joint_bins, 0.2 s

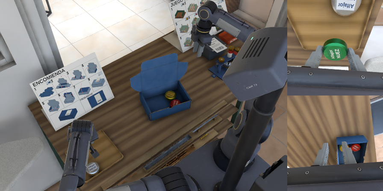R joints 51 50 86 74 -64 102 -53, 513 -334 226, 2 11 -99, -97 26 1, 30. L joints 73 53 83 111 -84 66 32, 474 335 86, 34 -3 -94, 8 100 0, 56. Torso joints 539. Base. Camera -222 480 1150, 55 -36 -76, -59 -81 -3

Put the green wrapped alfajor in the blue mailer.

128 128 128 128 128 128 128 68 103 123 128 129 133 136 147 125 129 128 128 128
